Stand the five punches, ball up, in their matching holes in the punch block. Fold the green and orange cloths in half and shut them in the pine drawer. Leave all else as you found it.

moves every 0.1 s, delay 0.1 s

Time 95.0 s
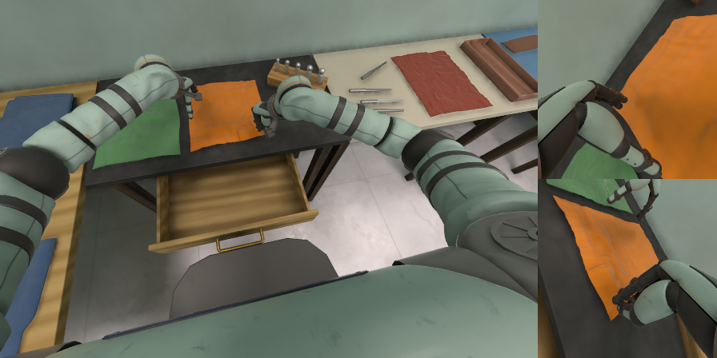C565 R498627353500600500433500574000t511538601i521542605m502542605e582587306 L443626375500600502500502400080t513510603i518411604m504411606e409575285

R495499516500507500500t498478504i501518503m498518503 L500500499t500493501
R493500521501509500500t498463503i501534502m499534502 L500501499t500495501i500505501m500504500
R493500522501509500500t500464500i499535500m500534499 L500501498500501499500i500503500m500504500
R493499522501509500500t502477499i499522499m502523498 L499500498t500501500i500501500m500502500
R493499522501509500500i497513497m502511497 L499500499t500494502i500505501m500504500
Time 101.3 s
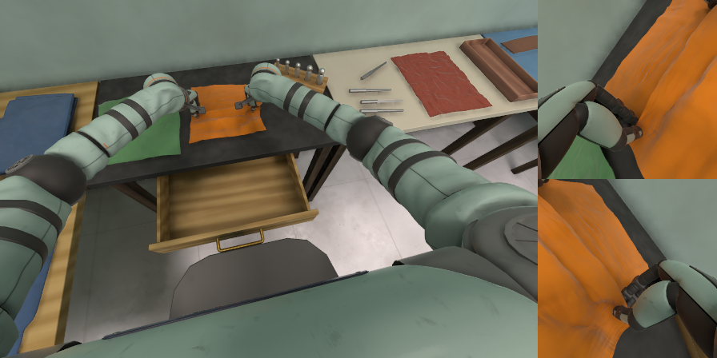C565 R489637383500600500466500594002t512530602i516543604m504547604e553585313 L443638376500600502498502400000t513470603i518460605m504454602e413579285

Rt503516494m500493497 Lm500502500
Ri500487495
hold
Ri499488495
Rt502516495m501493498
Ri496490496 Lt501482493
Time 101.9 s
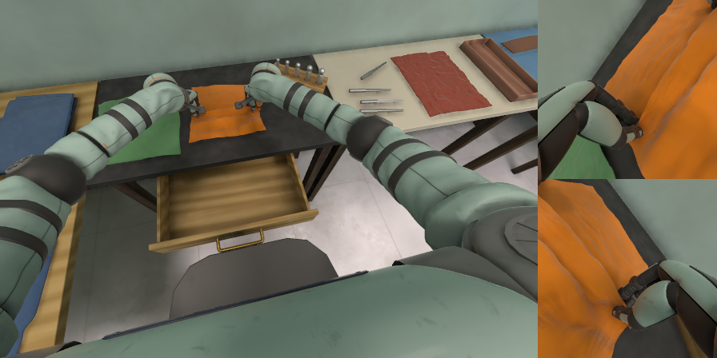C565 R489637383500600500467500594001t513530603i521540604m503546604e553585313 L443637376500600502498502400000t513470604i518459605m504456603e413579285

R501501498t501514496i496491497m500494498 L500501498t501484494i498513494
R501496498t501513496i495492497 L500495498t501485495i498512494
R501487499m500492498e503494504 L500487498t501486496i498512495m500500501e495492502
R501475499500501500500i497491496e505490506 L501475498t501487496
R501468498 L501467498499500500500i498512495
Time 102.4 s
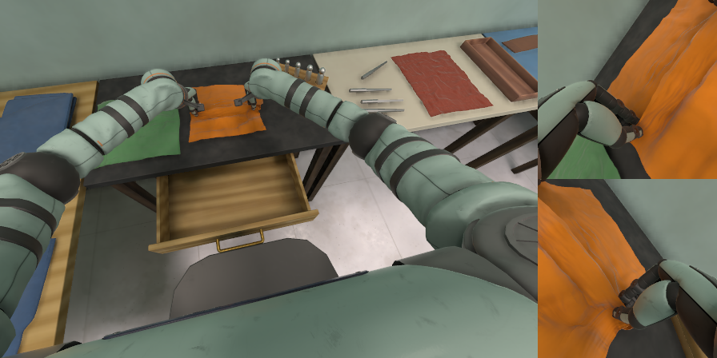C565 R489633382500600500467500594000t511529604i518540605m503544605e554584312 L443634374500600501498501400000t514469604i519459605m504455604e411578284

R500466497t502513496 L501465498i497511495m500502499
R500469498 L501470498499499500500
R500477499i496492496 L501477499
R501486499499500500500 L500485500499500500500
R501493499
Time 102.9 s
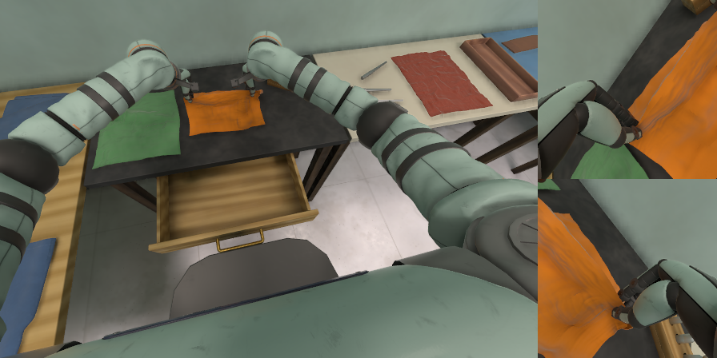C565 R489619382500600500467500595000t512529604i520540605m503544606e557579316 L443619375500600500499500400000t511470604i515459605m504455604e407571286

hold
hold
R501488494 L501488493i502510496
R503478487i498491496 L503478487t503487496
R505471477501499500500 L505471477
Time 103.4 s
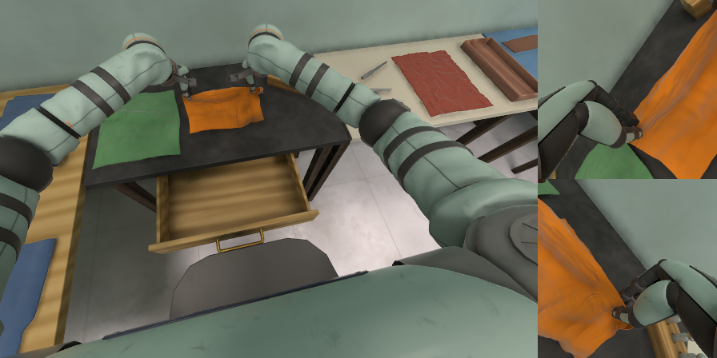C565 R489615381500600499467501595000t512529604i519541605m503544606e557578316 L444615373500600500499500400000t513470604i518460605m504455604e406570285

R507470468 L508469467501499500500t501487496
R509478460e521501497 L510477458
R510487455499499500500 L511487453499498500500
R511494453 L511495451i496507497
R511498452499499500500 L511499450499498500500
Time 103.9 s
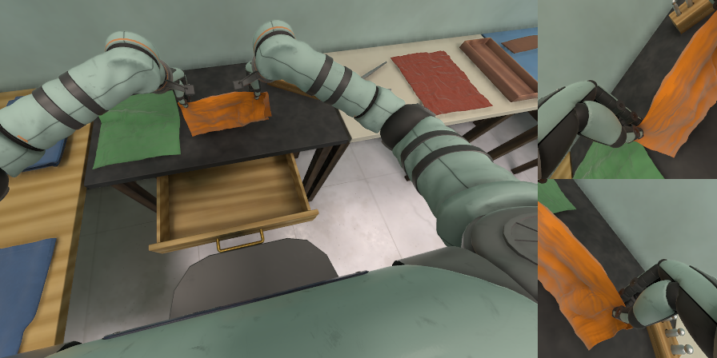C565 R494604361500600501466499594000t512529604i519541605m503544606e569579315 L448604353500600501501501400000t513470605i521462604m504454604e395567279

R511500452 L512500449499497500500
R511502453499499499500 L512502450i497508496e489500489
R510513458499498499500 L511513455499498500500i497509496
R508526465 L508526463
R504539480 L505538480
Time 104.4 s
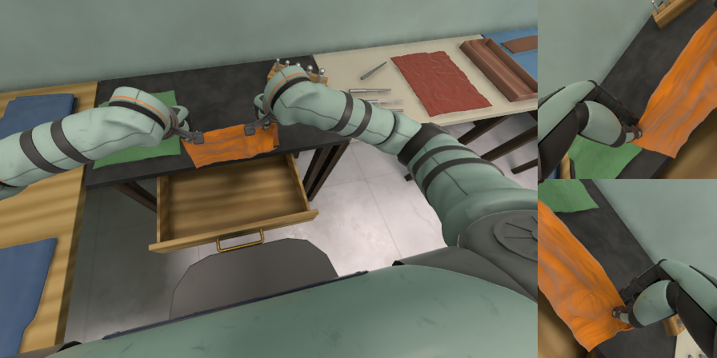C565 R499608337500600501464499593000t512529604i519541605m503544606e578585309 L454608327500600501506501400000t511469604i516459605m504455604e388569272

R501546496 L502546495
R500549502 L500549501
R501549499 L500549499
R503545487 L502545487e505522487
R506541474e508515480 L505541474e504521483
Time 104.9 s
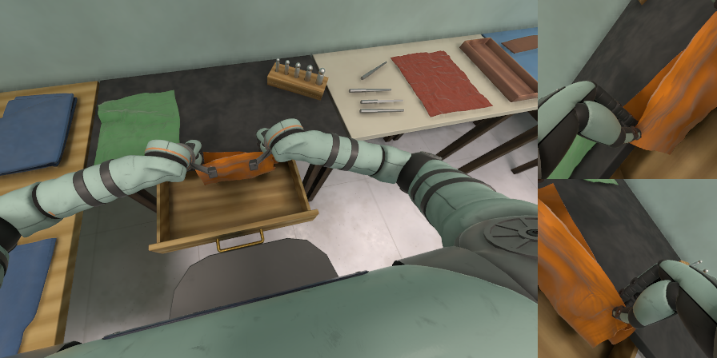C565 R500634333500600500464500593000t512529604i519541605m503544606e582596298 L455634323500600500506500400000t510469604i515459605m504455604e390583265

R508538467e510514478 L507538467e504522480
R508535465e509514476 L508535465e505522479
R508533466e508514477 L508533466e505521479
R507530469e507511479 L506529469e505517481
R506522476 L505522475e504512485
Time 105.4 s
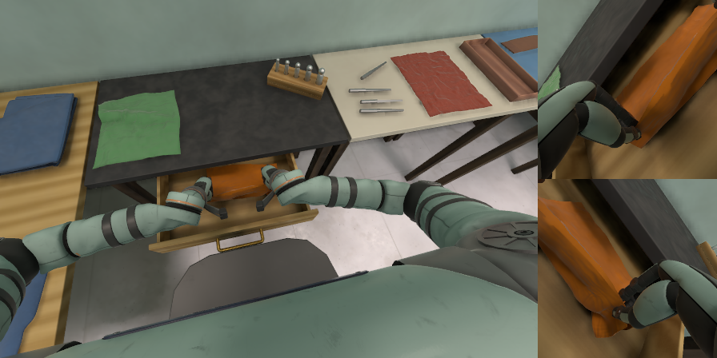C565 R504655316500600500464500593000t512529604i519541605m503544606e586604286 L459654306500600500506500400000t510470604i515459605m504455604e392595254

R504513483 L504514482e503508490
R502506490 L502506491
L500501497
hold
hold
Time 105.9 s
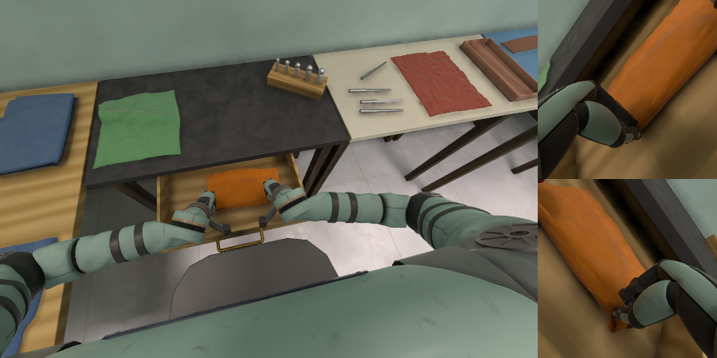C565 R505660310500600500464500593000t512530604i519541605m503544606e588607281 L460660300500600500506500400000t510469604i515459605m504455604e394599249

R501499497t502512497 L501499497t504488496m500501500
R502500494t501505498i499499499m500502499 L501499494t503495498i502504498m500495501
R502500492t501492500i499514501m500514500 L502499491t503509500i503489502m500485502
R502499491t501482500i501526501m500523500 L502499490t503518500i502475500m500480501
R502497490t500480501i499521500m500519500 L502497491t502520500i502477500m500483500
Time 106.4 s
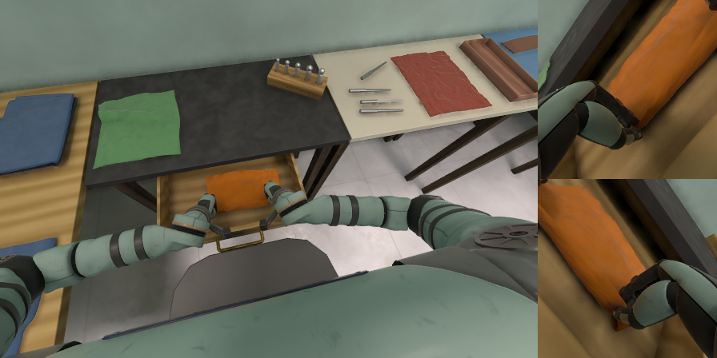C565 R506661308500600500464500593010t513527604i519547606m503551606e588607279 L461660297500600500506500400010t512473604i517454606m504446605e394600248

R502494491t500487500i499516499m500512499 L502494492t500513500i501482499m500490500
R502489493i498507499 L502490494i501492500
R502485495i499503500m500502500 L501485495i500497500
R501483497 L501482496e497497501
R500482498 L501482498e498497503
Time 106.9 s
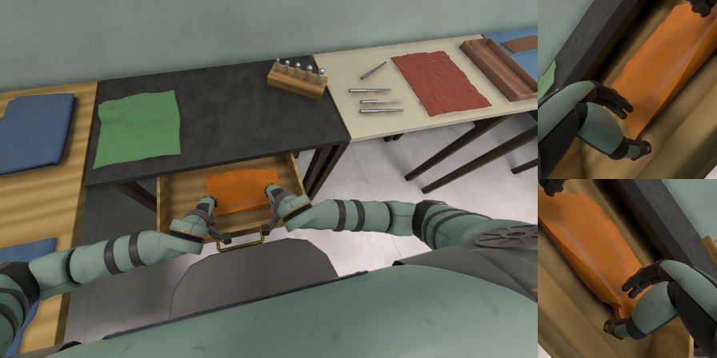C565 R506655304500600500464500593044t513511604i518568605m503568605e590608277 L461655294500600500506500400044t513489604i518432606m504433605e393601245

R500486499 L500486499e499498502
R500490499 L500490499e499499501
R500494499 Le500499501
hold
hold
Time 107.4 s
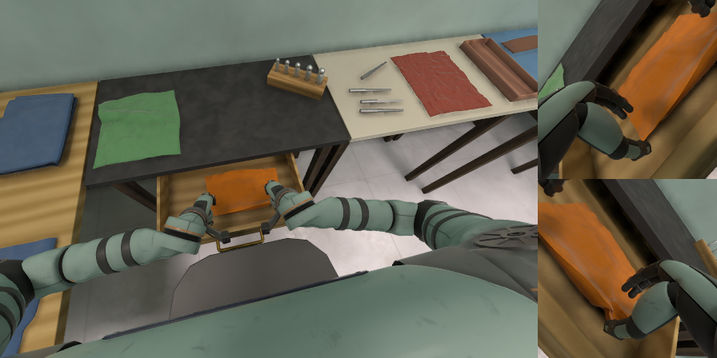C565 R506650304500600500464500593044t513511604i517567605m503568605e590608277 L462650294500600500506500400044t513489604i518433605m504433605e392599246

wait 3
R500498500 L500499500
hold
R500499500
hold
hold
R500487500t500498501i500503500m500502500 L500487500t500502500i500497500m500497500
R499475502t500492501i500508500m500508500e498498506 L499475502t500508500i500492500m500492500
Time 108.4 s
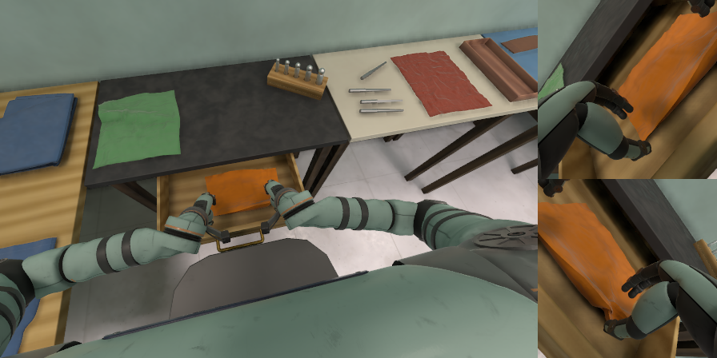C565 R506650304500600500464500593045t513511604i517567605m503568605e590608277 L461650294500600500506500400044t513490604i518432605m504433605e392599246

R494469511t500487500i500513500m500513500e490498512 L493469512t500513500i500487500m500487500
R487468522500501500500i500511500e481500517 L487468525500501500500i500489500m500489500
R481474531501502500500e475498522 L482474535500502500500
R478481537501502500500e473495525 L478481540500503500500
R478484539501502500500e473492526 L476484542501503500500
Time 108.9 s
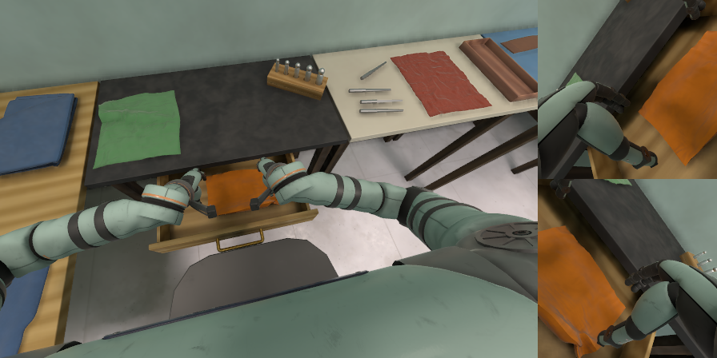C565 R500635316500600501465500594071t513498604i518581606m503581605e582607284 L455635307500600500503500400070t513502605i518419606m504419606e388591252

R478485539501502500500e474490526 L476485543501502500500
R478484539501502501500 L477484543501502500500
R478484539501502501500 L477484543501503500500
R478484539501502501500 L477484543501503500500
R478485539 L477485543501502500500
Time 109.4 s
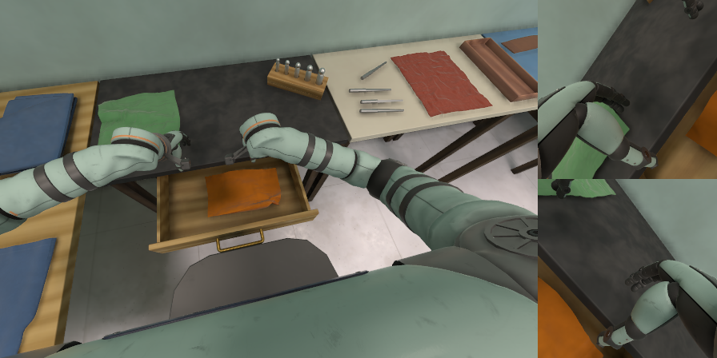C565 R487627338500600501469499595071t513497604i518581606m503581605e567601298 L442627331500600501498501400071t512503604i518419606m504419606e383577260

R479488541501502500500e475478522 L478488543501502500500
R480491542 L480491545501502500500
R482495544501501501500 L482495546
R485499546 L483499546501501501500
R487503545 L486502545
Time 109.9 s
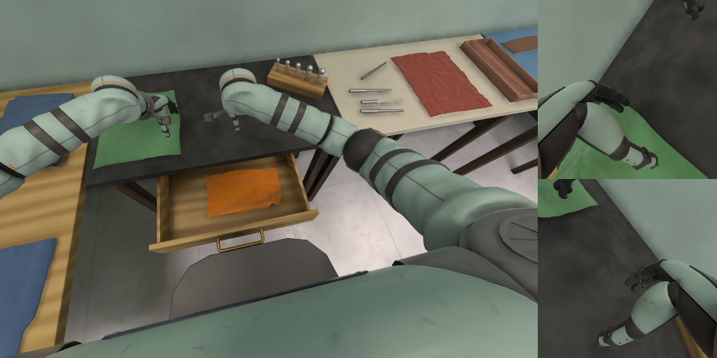C565 R476623362500600500471500596071t513497604i518581606m503581605e553590309 L430623357501600501495501400071t513503604i518419606m504419606e387571270

R489505541 L489505541
R493505532502501501500 L493506531
R497504522 L496505520
R500501510 L499502509
hold
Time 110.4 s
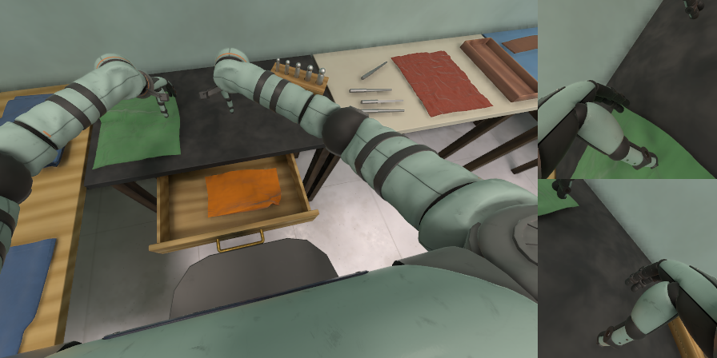C565 R471626379500600501472499596071t513497604i518581606m503581605e539580312 L425626374500600501494501400071t513503604i518419606m504419606e400571281

R501499499
R501499499 L501499499500500500500
L501499499
hold
hold
hold
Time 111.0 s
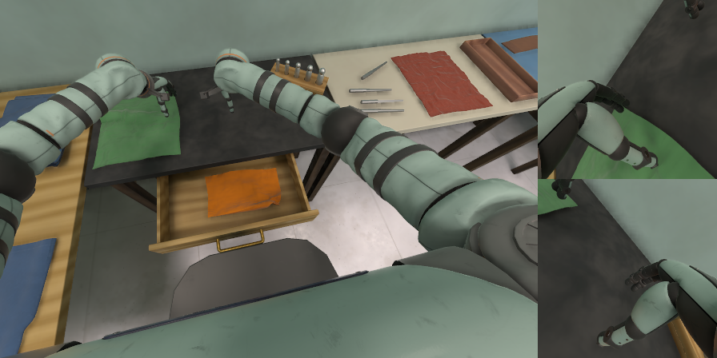C565 R471626380499600502472498596071t513497604i518581606m503581605e539580313 L425626375500600501494501400071t513503604i518419606m504419606e400571281

hold
R502498498 L502498498
hold
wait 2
B500504502
B501516507
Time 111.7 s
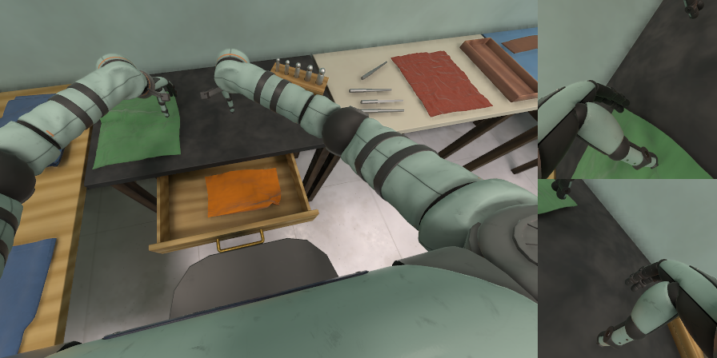C565 R471626380499600502472498596071t513497604i518581606m503581605e539580313 L425626375500600501494501400071t513503604i518419606m504419606e400571281

B502531514
B502543520
B502551523
R497498498500500499500 B502552523
B502546521
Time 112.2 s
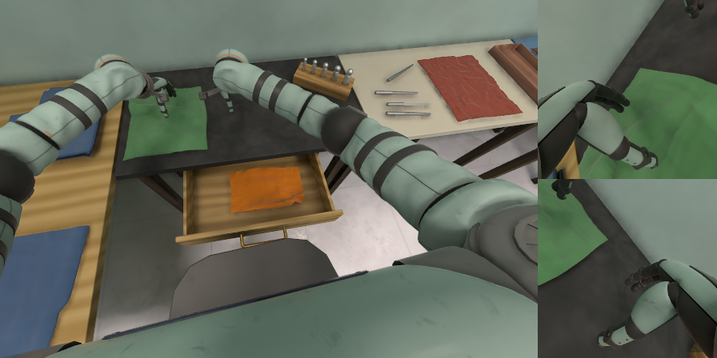C565 R470626379499600502472498596071t513497604i518581606m503581605e538580312 L424627374500600501494501400071t513503604i518419606m504419606e399571281

B502535517
B501520510
hold
hold
L503497499
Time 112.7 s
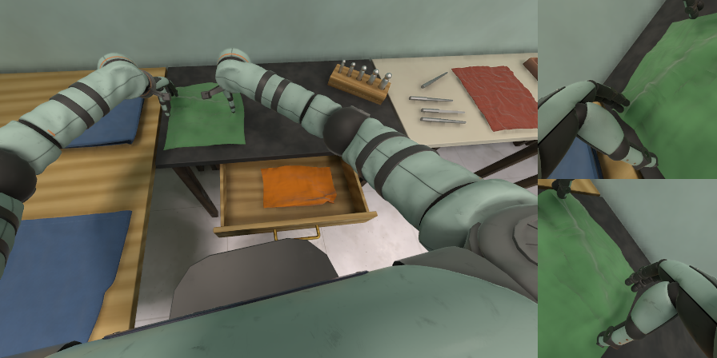C565 R473626380500600502472498596071t513497604i518581606m503581605e542580313 L427627375500600501494502400071t513503604i518419606m504419606e403571282

hold
hold
hold
hold
hold
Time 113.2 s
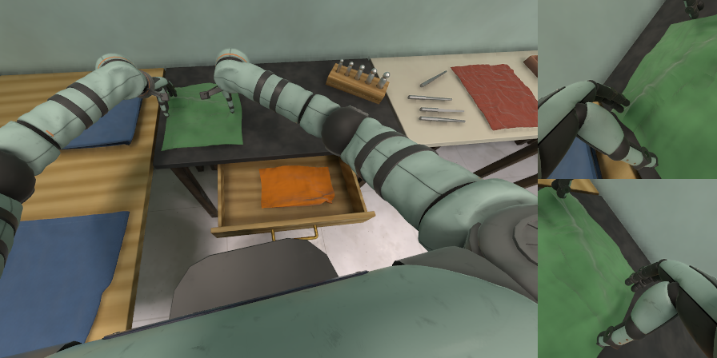C565 R471626380500600502472498596071t513497604i518581606m503581605e539580313 L425626375500600501494501400071t513503604i518419606m504419606e401571281

hold
hold
R501506499 L501506499
R502515500 L501515500
R503519501 L502519501500501500500
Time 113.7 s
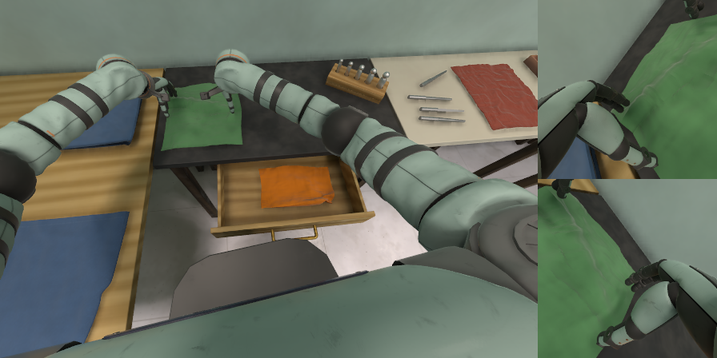C565 R471628380500600502472498596071t513497604i518581606m503581605e539580313 L425628375500600501494501400071t513503604i518419606m504419606e401571282

R503519501 L503518502
R503516501 L502516501
R503512500 L502512500
R502506499 L501506499
Rm500501500 Lm500499500
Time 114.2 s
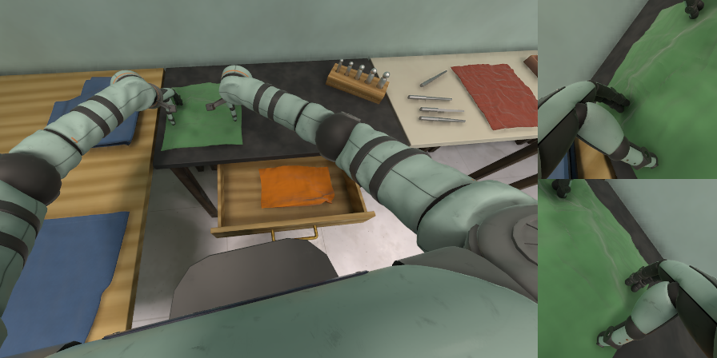C565 R472638381500600502472498596072t513497604i518581606m503581605e536582311 L426638376500600501493501400071t512503604i518419606m504419605e406576283

Lm500499500
R501502499500501500500t500499500
hold
Lt501500500
Rt500503500i500498499m500497500 L501502499500501500500t501497500i500502499m500503500
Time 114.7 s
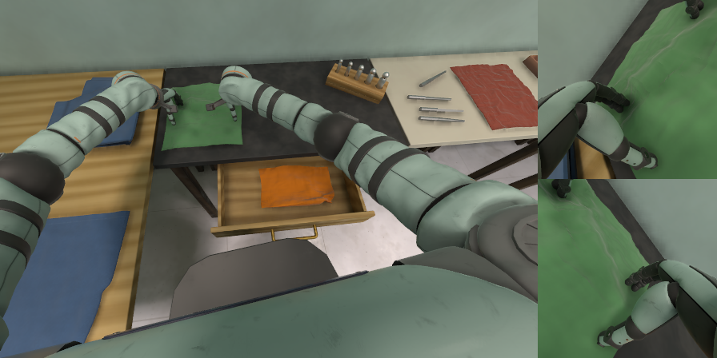C565 R472638382500600501473499596071t512498604i518581606m503582605e535581311 L426638377500600501493501400071t512503604i518419606m503419605e407576284

Rt500505500i500496500m500495500 Lt501495500i500504500m500506500
Rt500506500i500496500 Lt501494500i500505500
Rt501507500i500494500m500494500 Lt501493500i500506500
Rt501503501 Lt501497501m501506501
R501502500i500495500m500494501 Li500505500
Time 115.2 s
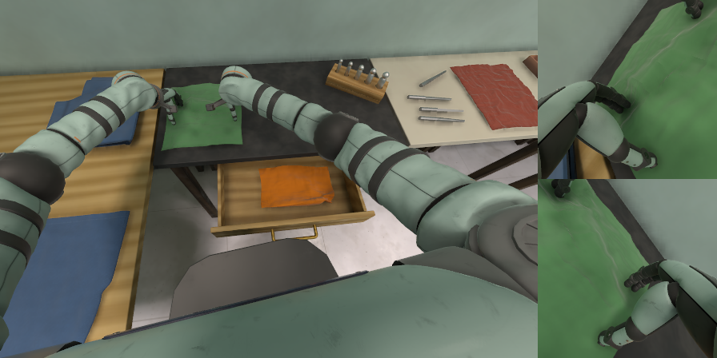C565 R472638381500600501473499596067t512499604i517577605m503580605e535582311 L426638377500600502492502400067t512502604i518424605m503420605e407576284

Ri500495500m500494500 Li500506500
Rt500502500i500495500 Lt500499500i500506500m501505500
Rt500501500i500495500m500495500 Li500505500
Ri500495500m500495500 Li500505500m501505500
Rm500495500 Li500505500
Ri500495500m500495500 Lm500501500
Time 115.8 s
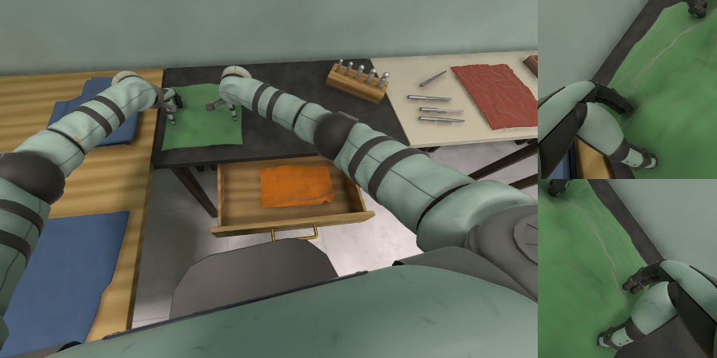C565 R472638382500600502473498596064t512497604i517570605m503576605e535581311 L426638377500600502493502400063t512503604i518431605m503423605e407576284

Rm500495500 Li500505500
Ri500495500m500495500
Rm500495500 Lt501493501i500503500m500502500
Ri500495500 Lt501483501i500509499m500505500
R502502498499500500500m500495500 Lt502473500i500515498m501508500
Ri500495500 L500503498t502471499i500517497m501509500
Rm500495500 Lt502471497i500512497m500509499
R501503499499500499500i500495500m500495500 Lt502472496i500508498m500508499
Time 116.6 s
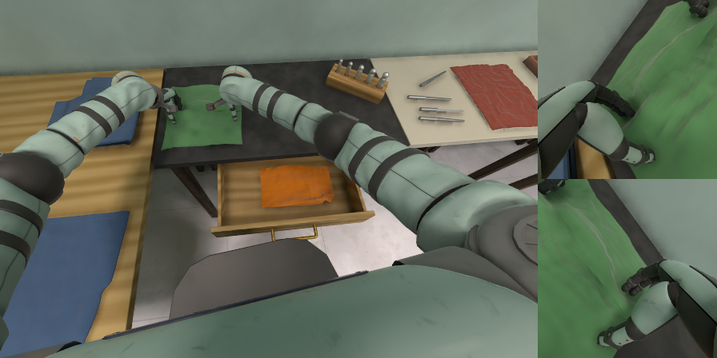C564 R472638382499600502473498596059t512498604i518567606m503571605e535582312 L426638377500600501492501400047t512496605i518444604m504429605e407576284

Ri500495500m500495500 Lt502474495i500507499m500508499
Lt502475494i500508498m500508499
Ri500494500m500495500 Lt502478494i499508498m500508499
Rm500495500 Lt502482495i499508498m500508499
Ri500494500m500495500 Li499507499m500507500
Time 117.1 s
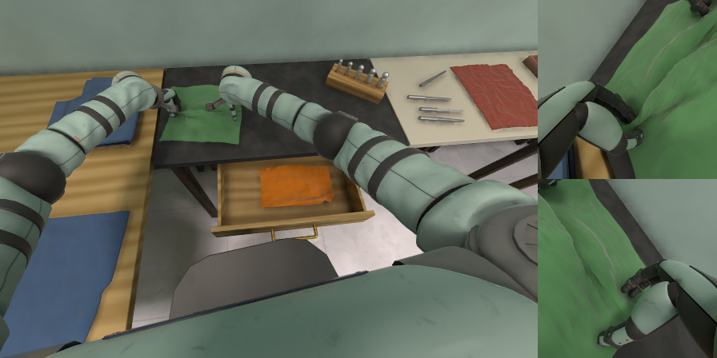C565 R472637382500600502473498596056t512498604i517565606m503568605e535581311 L426638377500600501492501400009t514470601i517456601m504441603e407576284

Ri500494500m500495500 Li500508499m500507500
Ri500498500m500495500 Lt501491497i500508498m500507500
Ri500498499m500494499 Lt501490497i500508497m500507499
Rt500503500i500496499m500499499 Lt501489497i500509497m500506500
Rt501512501i500491498m500496499 L500501497m500506500
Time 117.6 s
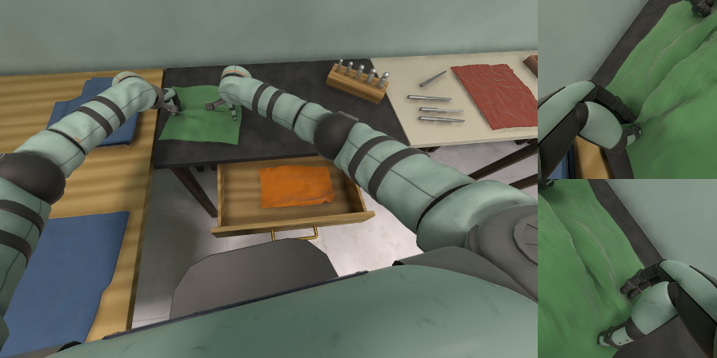C565 R472637382500600502473498596054t512498604i518564606m503566606e535581311 L426638377500600502492502400004t514469602i517457603m503447603e407576284

Rt501521500i500485497m500493498 Li499510497m500504500
Rt501524499i500482496m500492498 Lt500488496i498512496m500504499
R501503499499500500500t501524499m500493499
R501503500t501523499i500493499m500495500 Lt502486495i500512496m501504499
Rt501521498i500495500m500495500 Li502512495
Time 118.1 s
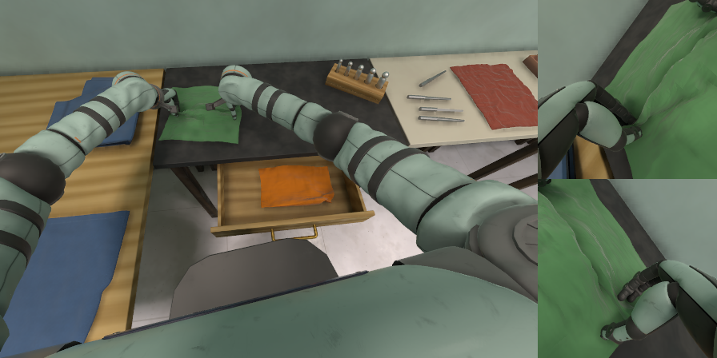C564 R472638381500600500473500596034t512506605i518548602m503558603e534581312 L426638377500600502492502400002t512470603i514458604m503452603e407576284

Rt502521497i499495500m500494500 Lt503484494i502513495m500504499
Rt502521496i499494498m500494499
Rt502521496i500493498m500493499
Rt502519496i500494499m500494499 Lt501483494i499513494m500503499
R501502501t502517497i500495500m500495500
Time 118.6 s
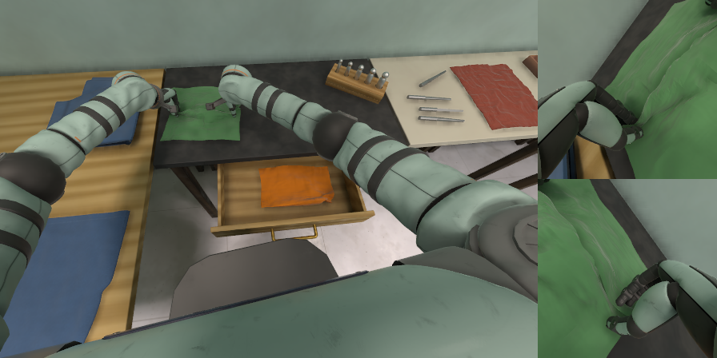C564 R472638381500600499473501596015t512517604i517540601m503550603e534581312 L426638377500600502493502400001t513470603i517459605m503454603e407576284

Rt502514497i499495500m500495500 Lm500503499
Rt501513497i499494499m500494499 Lt501482493i498514493m500504499
Rt501515496i499492498m501493499
Rt501516496i500492497m501493499
Rt501517495i499491496m501493498
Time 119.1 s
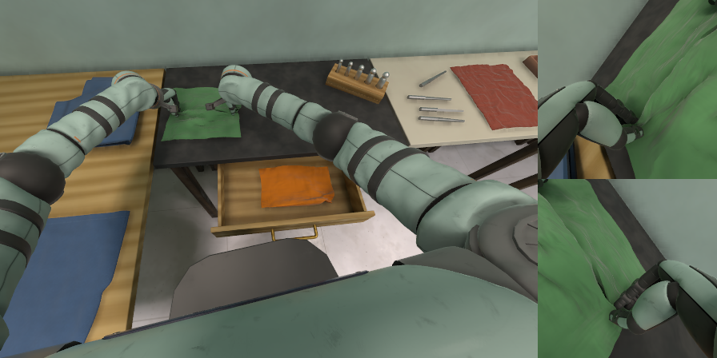C564 R472638382500600500473500596005t514523604i517536603m503545604e534581312 L426638377500600502492502400000t514470604i517459605m503455604e407576284

Rt501519494i497491495m500492497 Li499515493
Rt501520494m500492497
Rm500492497
Rm500492497
Lm501503499
hold
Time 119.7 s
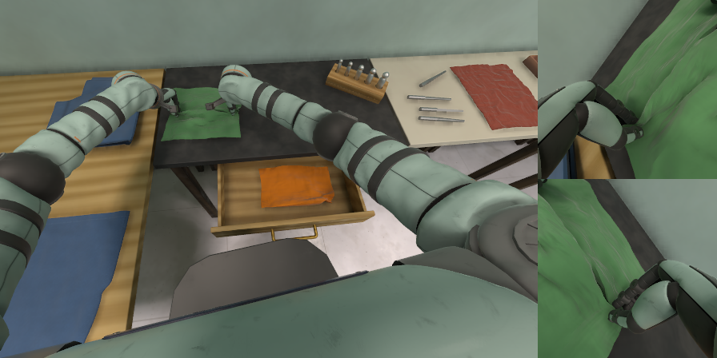C564 R472637382500600500473499596004t514523604i518536603m503543605e534581312 L426638377500600502492502400000t514470604i518459605m503456604e407576284

Rm502492497
Rt501521494
R502500500t500519495i498492496 L501499498t501484494i498513494
R502494499t500517495i498493496m500493496 L501493499t500485495i498512494m500502499
R502484499t500517496m499493497 L501482499499500500500t500486496i498511495
R501473499t500515496i499493497 L502471498m500502499
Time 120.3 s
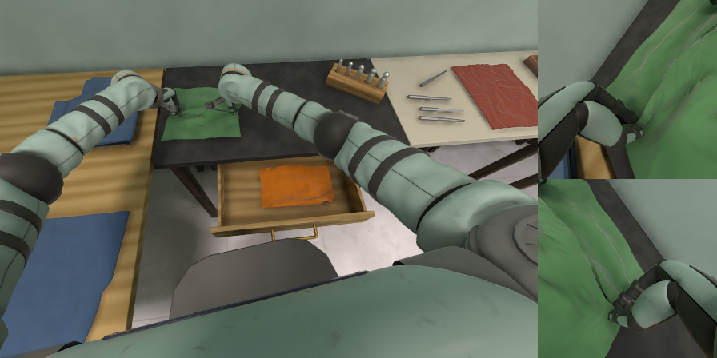C565 R472636381500600500473500596003t514524604i517536603m505542606e536581311 L426637377500600501493501400000t514470604i519460605m504455604e406575283

R501466498 L501466498t500487496i496509496
R501465498t500513496 L501465498499500500500m500503499
R501471499i498493497m500496498 L501471498
R501480499 L501479499
R501489499e499492504 L501488499
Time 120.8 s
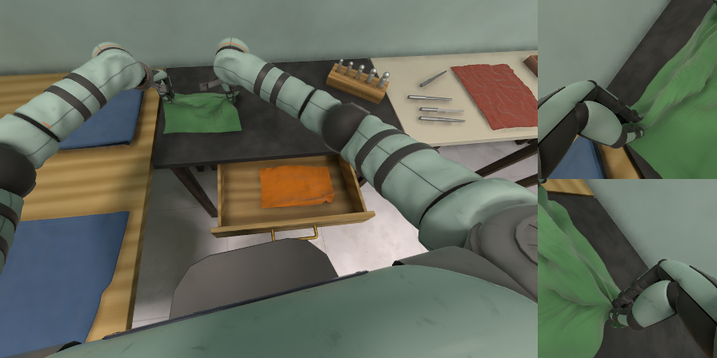C565 R472621381500600501473499596000t514525604i518537604m504538605e539578314 L426621376500600500493500400000t514470604i522461605m503455604e401568283

R501495499e499494503 Lt500488496
hold
hold
R501498499 L501498499
hold
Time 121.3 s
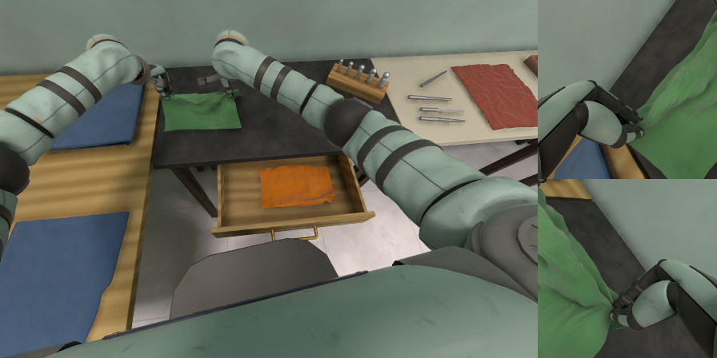C565 R472618381500600500473500596000t514525604i518537604m504538604e539576314 L426618376500600500493500400000t514470604i522461605m503455604e401567283

hold
hold
hold
hold
R506488494 L506488494
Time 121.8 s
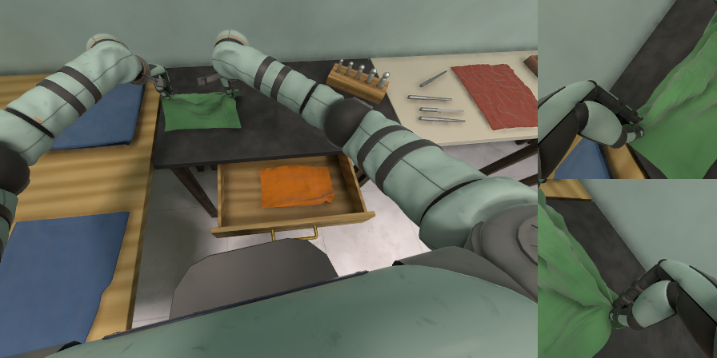C565 R472618381500600500473500596000t514525604i518537604m504538604e539576315 L426618376500600500493500400000t514470604i522461605m503455604e401567283

R512478489 L512478488i495508496
R520472482499500500500 L520471482500499501500e490487497
R527470475 L529469476e491486498
R534476470 L535477470e493492497
R538486467 L538487466
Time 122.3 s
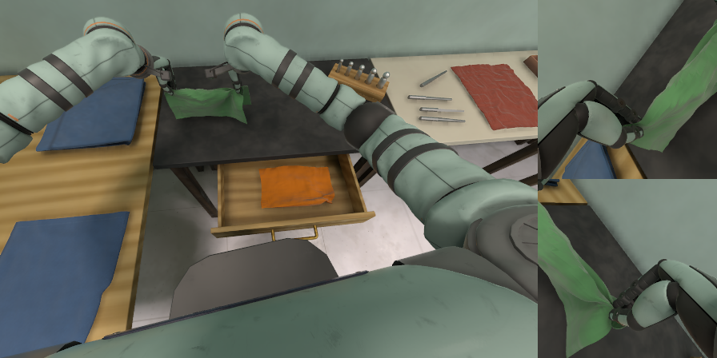C565 R482606372499600500473500596000t514525604i518537604m504538604e550579315 L437606367499600500494500400000t514470604i520460605m503455604e396562281

R540494465 L540493465
R541498464 L541497465
R541499465 L541499464
R541499464 L541499464499499500500
R540499464 L540499464
